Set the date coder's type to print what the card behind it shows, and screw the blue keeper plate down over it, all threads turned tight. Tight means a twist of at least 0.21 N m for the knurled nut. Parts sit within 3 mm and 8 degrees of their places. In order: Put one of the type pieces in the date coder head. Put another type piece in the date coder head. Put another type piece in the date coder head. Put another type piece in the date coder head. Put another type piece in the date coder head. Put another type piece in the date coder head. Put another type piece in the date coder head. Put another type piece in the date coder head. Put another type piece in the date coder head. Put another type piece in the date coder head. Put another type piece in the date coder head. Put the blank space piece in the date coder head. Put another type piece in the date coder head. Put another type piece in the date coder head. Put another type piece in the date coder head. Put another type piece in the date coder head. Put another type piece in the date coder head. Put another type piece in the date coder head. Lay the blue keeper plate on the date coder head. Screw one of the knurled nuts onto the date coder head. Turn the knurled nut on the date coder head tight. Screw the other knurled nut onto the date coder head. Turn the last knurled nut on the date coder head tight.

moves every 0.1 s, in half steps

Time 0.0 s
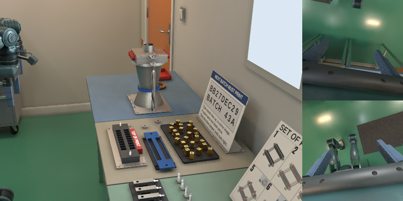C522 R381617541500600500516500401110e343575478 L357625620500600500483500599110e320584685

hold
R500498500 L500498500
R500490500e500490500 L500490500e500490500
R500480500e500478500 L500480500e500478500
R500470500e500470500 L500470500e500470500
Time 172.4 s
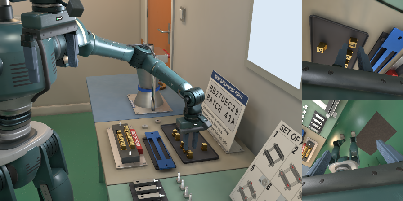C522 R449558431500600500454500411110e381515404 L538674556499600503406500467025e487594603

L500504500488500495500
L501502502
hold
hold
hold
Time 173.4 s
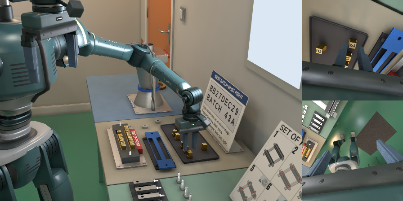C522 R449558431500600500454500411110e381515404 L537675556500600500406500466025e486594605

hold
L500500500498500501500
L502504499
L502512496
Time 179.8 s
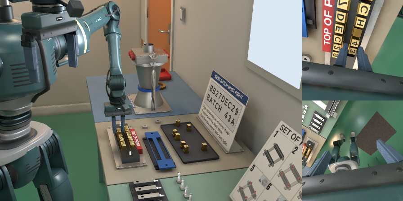C522 R449558431500600500454500411110e381516404 L465675594500600500403500477023e454556633

L501474502
L513480506500494500500
L529490513501486502500
L556496528500476500500
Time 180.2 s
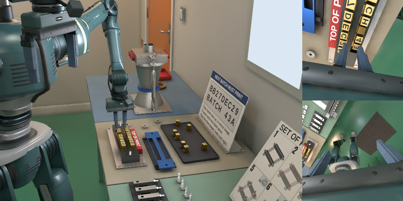C522 R449558431500600500454500411110e381516404 L469670595500600500404500472023e452553633

L581500541500464500500
L604504551500454500500
L616506557500448500500
L620508560500446500500
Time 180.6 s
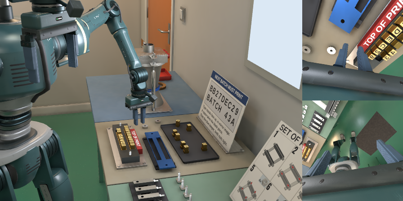C522 R449558431500600500454500411110e381516404 L491671606500600500419500442023e455556633

L619512558500448500500
L619514558499446498500
L616514557499448498500
L602514552500454500500
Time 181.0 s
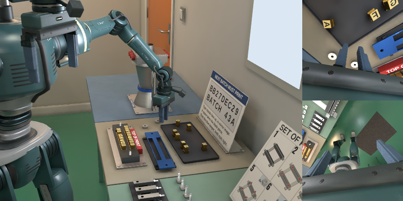C522 R449558431500600500454500411110e381516404 L514674617500600499444499417023e463568631

L582512542502462499500
L557508530502474499500
L530506515502486499500
L513502506502494499500
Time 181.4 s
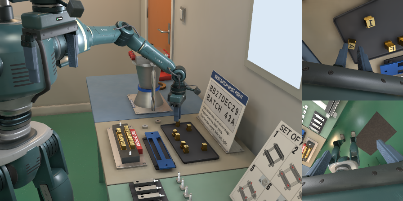C522 R449558431500600500454500411110e381516404 L530676625500600499467499406023e469577627

hold
hold
hold
L499518503
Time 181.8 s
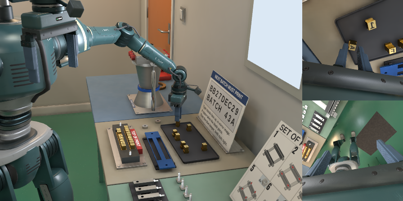C522 R449558431500600500454500411110e381516404 L531676626500600500468500405023e469577626

L499532503
L500528500
L500516500
L500506500
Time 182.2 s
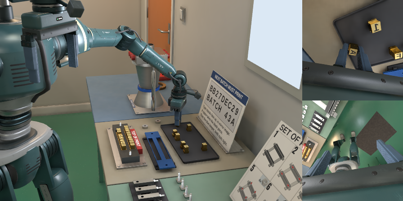C522 R449558431500600500454500411110e381516404 L531681626500600500468500405023e470581625

L499502498500500500477
hold
hold
hold
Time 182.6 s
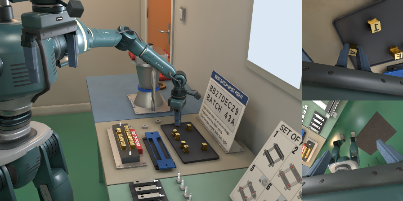C522 R449558431500600500454500411110e381516404 L531682626500600500468500405019e470581625

L500496500
L500484500
L500468500
L501444502
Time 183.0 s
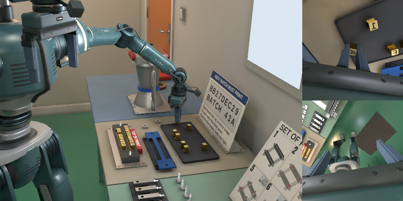C522 R449558431500600500454500411110e381516404 L531678626500600500468500405015e469579626

L497432499500498500500
L487446494500488500500
L472468488500474500500
L446488478500452500500
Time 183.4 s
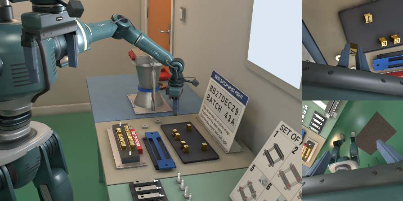C522 R449558431500600500454500411110e381516404 L526666624501600500482500402015e464570630

L422496469498428501500
L408498461498414501500e459450517
L400500459501406502500e461456513
L401500458501408502500
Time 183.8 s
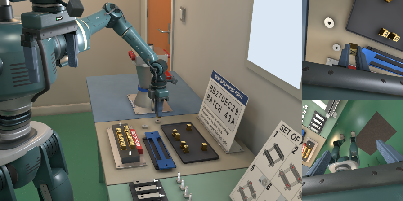C522 R449558431500600500454500411110e381515404 L508666617501600500538500408015e456559633

L402502459498410501500
L405500460498410501500
L409500463500414500500
L409500463501414502500e466488508
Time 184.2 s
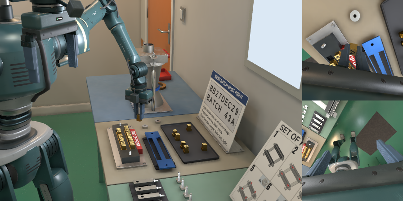C522 R449558431500600500454500411110e381515403 L487666608500600500587500451015e450550634

L409500463498414501500e450506513
L410500460500412500500e454504513
L424504468500426500500
L450508478500450500500
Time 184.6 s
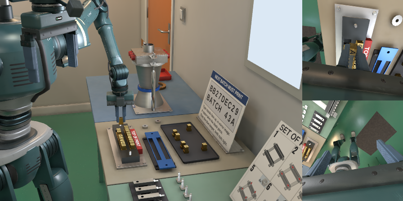C522 R449558431500600500454500411110e381515404 L466666599500600500599500515015e441551636

L474516487498472501500
L491524496
L497526499
L500520500
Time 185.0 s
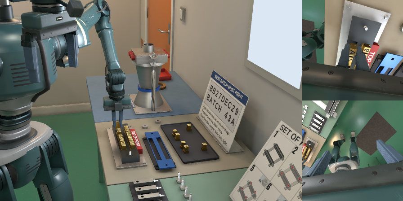C522 R449558431500600500454500411110e381515404 L464671598500600499597500523015e443554637

L501512502
hold
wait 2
L500502500
L500508500
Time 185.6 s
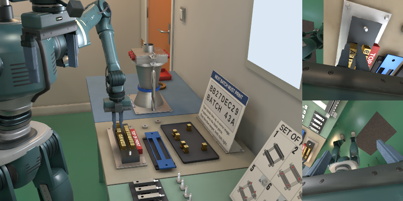C522 R449558431500600500454500411110e381515403 L464673598500600499597500523015e444555636

L500510500
L500510500
L500510500
L500510500e500516500
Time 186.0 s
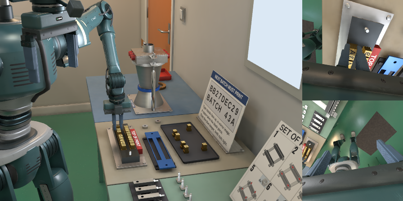C522 R449558431500600500454500411110e381515403 L464675598500600499597500523015e446557636

L502510499502500499510e498518501
L502506499502500499508
L500502500
hold
hold
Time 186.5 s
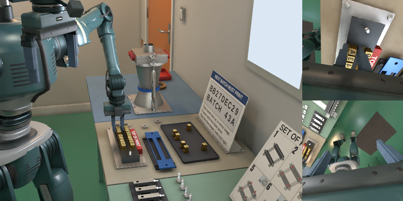C522 R449558431500600500454500411110e381515404 L464676598500600500597500523023e446559637

hold
L500486500500500500540
L500472500500500500540
L500470500500502500540
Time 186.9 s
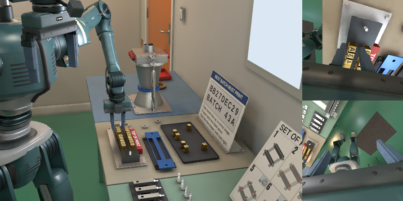C522 R449558431500600500454500411110e381515404 L464673598500600500597500522037e444557637

L502478496498508501540
L518488487500528500535
L527496479500548500500
L537500469500572500500
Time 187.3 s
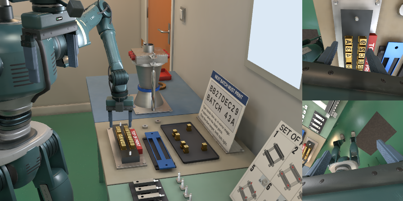C522 R449558431500600500454500411110e381515404 L469670595500600500600500495073e445556636

L546500459500594500500
L552500454500604500500
L556500453500608500500
L555500454500608500500
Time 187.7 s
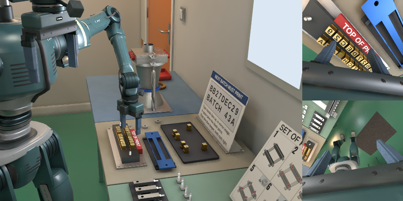C522 R449558431500600500454500411110e381515404 L480670585500600500566500425076e455562634

L554500453500610500500
L554500453500610500500
L555500454500610500500
L555500454500610500500
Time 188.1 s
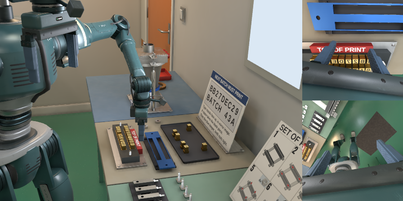C522 R449558431500600500454500411110e381515404 L491670576499600500499500400076e464571630

L556500453499610498500
L555502454499608498500
L553506455500608500500e544528465
L549508457500598500500
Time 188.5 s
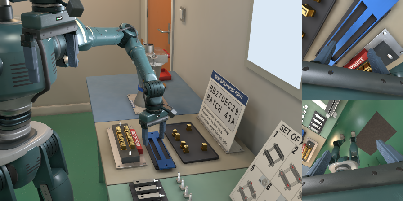C522 R449558431500600500454500411110e381515404 L504671564500600500419500441076e473578623

L542508464500582500500
L525506476500558500500
L515504486500536500500
L508502493500516500500
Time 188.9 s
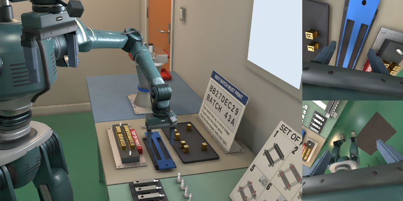C522 R449558431500600500454500411110e381515404 L509673559499600500403500477076e478582618

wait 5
L498500501
hold
hold
hold
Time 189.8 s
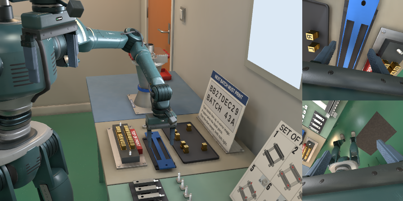C522 R449558431500600500454500411110e381515404 L509672559500600500403500477076e479582618

L499506510500502500496
L497514523
L493520532500502500500
L493524532
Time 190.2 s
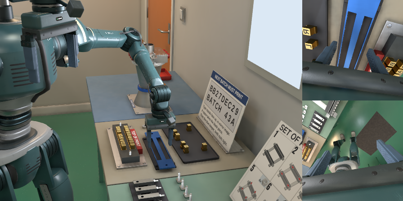C522 R449558431500600500454500411110e381515404 L508676564500600500402500478072e477581620

L495528528500502500500
L496530521
L497524511499502498500
L499516503
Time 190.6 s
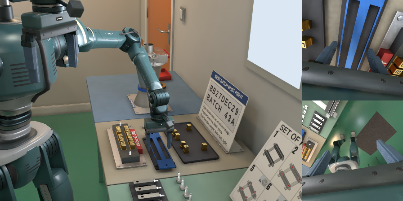C522 R449558431500600500454500411110e381515404 L508681568500600500402500479072e476582620

L500510500
L500506500500500500460
L500504500500500500460
L500500500500500500460
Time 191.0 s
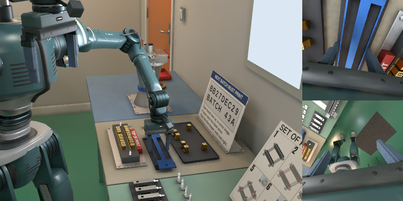C522 R449558431500600500454500411110e381515404 L508683568500600500402500480059e476583620

L500500500500500500460
L500500500500500500490
L500498500500500500490
L500498500500500500490
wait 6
L502498499
hold
hold
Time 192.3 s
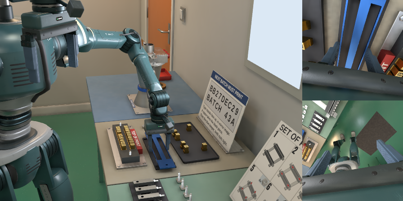C522 R449558431500600500454500411110e381515404 L508683568500600500402500479059e476583620

hold
L500492500
L500482500
L500470500
L497458499
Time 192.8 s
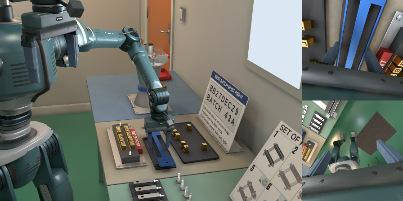C522 R449558431500600500454500411110e381515404 L508679568500600500402500479059e475581621

L488454503
L474460511
L450474517
L428486523501498502500
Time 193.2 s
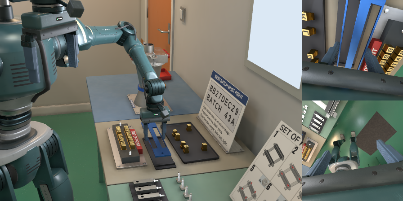C522 R449558431500600500454500411110e381515404 L502671570501600500402500480059e470576626

L409494530
L400498535500498500500
L407502531
L418506527
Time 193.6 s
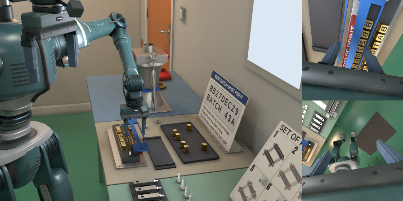C522 R449558431500600500454500411110e381515404 L482670577501600500402501478059e461567632

L444508519
L469506511
L485504506
hold
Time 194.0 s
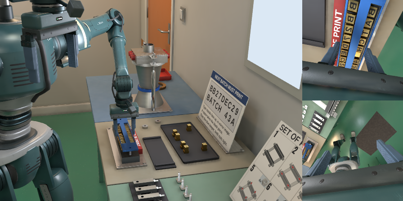C522 R449558431500600500454500411110e381515404 L473672580500600500402500478059e458565633

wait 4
L502500499
hold
hold
L500500500
hold
hold
L500500500500498500500
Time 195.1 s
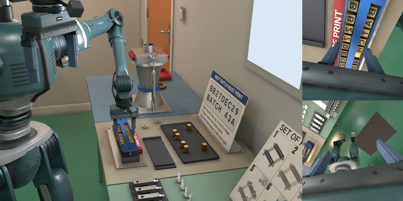C522 R449558431500600500454500411110e381515404 L473672580500600500402500478059e458565633

L500502500
L500502500
L500504500
L500504500
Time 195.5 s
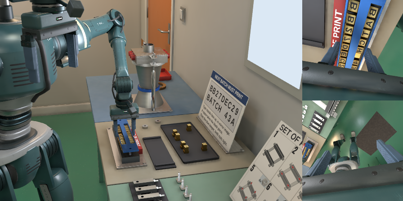C522 R449558431500600500454500411110e381515404 L473672580500600500403500477059e459566633

L500504500
L500504500
L498504501
L498506501
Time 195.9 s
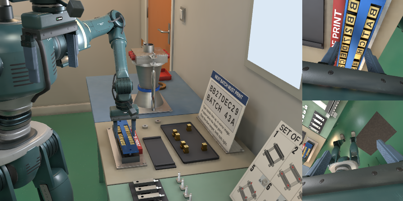C522 R449558431500600500454500411110e381515404 L473674580500600500403500477059e459566632

L500508500
L500510500
L500510500
L500510500
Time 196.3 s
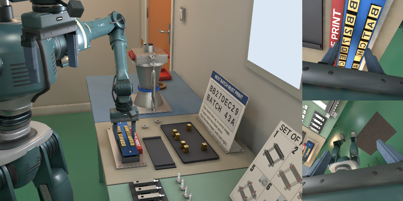C522 R449558431500600500454500411110e381515404 L473676580500600500403500477059e460568632

L500510500
L500498500
hold
hold
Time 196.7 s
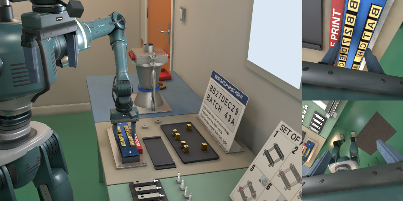C522 R449558431500600500454500411110e381515404 L473677580500600500403500477059e461568632

L500500500
hold
hold
hold
hold
L500500500
L500502500
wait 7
L499502498
L498502501
L499502503
L501502502
hold
hold
L503502501
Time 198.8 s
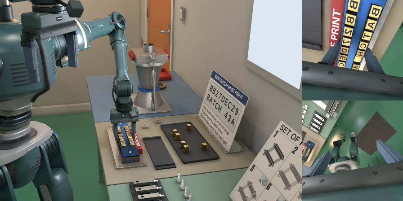C522 R449558431500600500454500411110e381515404 L473677580500600500403500477059e461568632

L504502500
L503502498
L501502497
hold
L500502496
hold
L496502498
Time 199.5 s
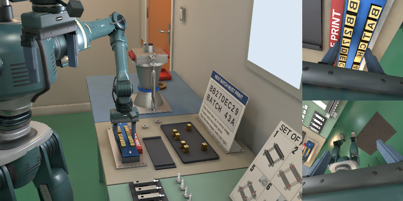C522 R449558431500600500454500411110e381515404 L473677580500600500403500477059e461568632

hold
L496502500
L495502503
L496502505
